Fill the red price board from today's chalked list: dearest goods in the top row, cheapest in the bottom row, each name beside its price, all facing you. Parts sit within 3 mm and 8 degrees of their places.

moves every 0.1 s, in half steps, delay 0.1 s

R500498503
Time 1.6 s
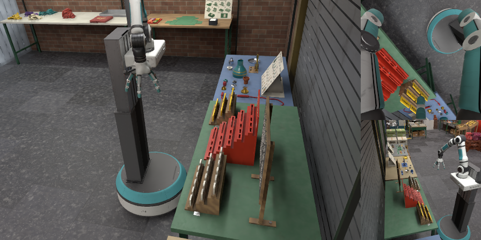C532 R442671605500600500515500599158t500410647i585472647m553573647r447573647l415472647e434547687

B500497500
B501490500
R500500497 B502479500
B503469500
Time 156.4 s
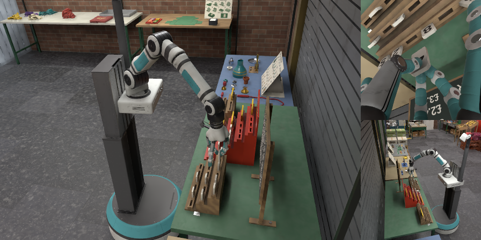C532 R535719527510599497597490476005t500490646i595469642m506509647r494509646l408470644e469609594

R541452587500500503500
R545472595i496502502
R547490599
R545500598502500501500
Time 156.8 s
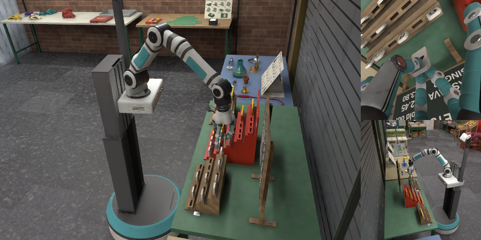C532 R544710545508600497597491476005t500490646i592470644m506509647r494509646l411471645e469602604

R545506598i498501501
R547510599503500502500
R547510599
R545512598502498501500
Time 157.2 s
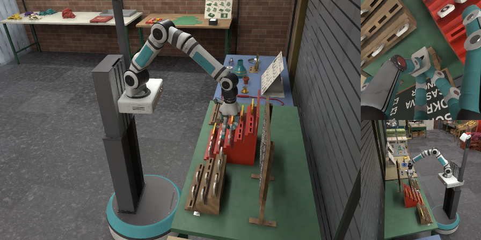C532 R554712567507600498597493476005t500490646i590471645m506509647r494509646l411471645e473600613

R545512598
R545512598502500501500
R546510596
R546510596
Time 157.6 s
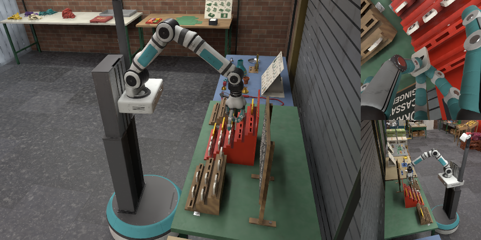C532 R565715588505600499597494477005t500490646i590471645m506509647r494509646l411471645e478601620

R544512592500500500500
R541516587
R530520567502500501500
R518526543
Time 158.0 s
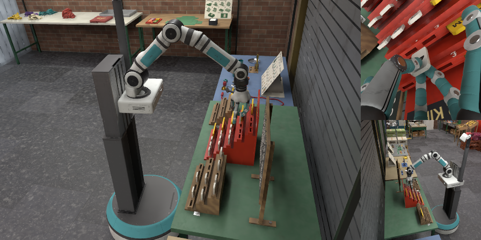C532 R574718607505600498597495477005t500490646i590471645m506509647r494509646l411471645e484604627

R506528519
R501524506
R498516499
hold
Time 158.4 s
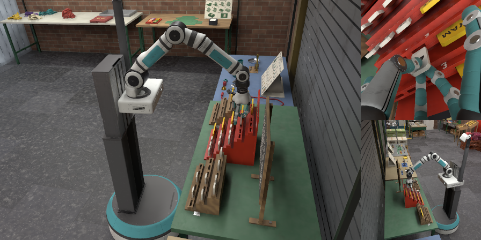C532 R576724611504600499597496477005t500490646i590471645m506509647r494509646l411471645e488607629

Rm493488492r507489492
hold
R497498498
hold
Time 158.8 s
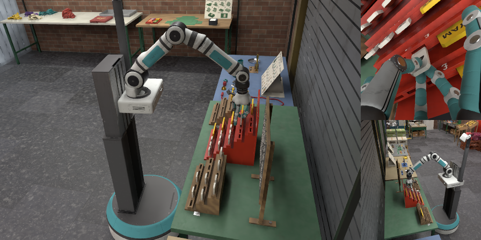C532 R576725611504600499597495477005t500490646i590471645m507509647r494509646l411471645e488608629

hold
R496498495
hold
hold
hold
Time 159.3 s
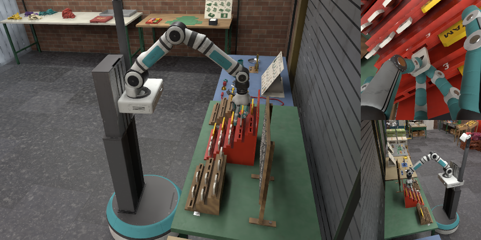C532 R576725610505600499597495477005t500490646i590471645m507509647r494509646l411471645e488608628

R498500499
R498506499501500498500
R498510499504502498500
R498510499
R497510498
